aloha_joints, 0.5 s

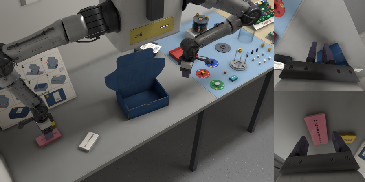R joints -53 75 -41 100 -15 -20 -2, -53 -509 878, 0 0 -100, -100 -9 0, 73. L joints 13 64 -108 137 -3 -73 -41, 27 259 968, 0 0 -100, 65 -76 0, 20. Torso joints 599. Base. Camera 1056 -610 2151, -62 34 -70, 50 87 -2
[0.232, 1.109, -1.885, 2.393, -0.051, -1.273, -0.710, 0.22, -0.925, 1.304, -0.720, 1.745, -0.268, -0.346, -0.034, 0.77, 0.599, 0.000, 0.000, 0.000]

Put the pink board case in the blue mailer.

[0.231, 1.107, -1.885, 2.393, -0.051, -1.274, -0.710, 0.22, -0.777, 1.227, -0.820, 1.644, -0.176, -0.322, -0.154, 0.77, 0.599, 0.000, 0.000, 0.000]
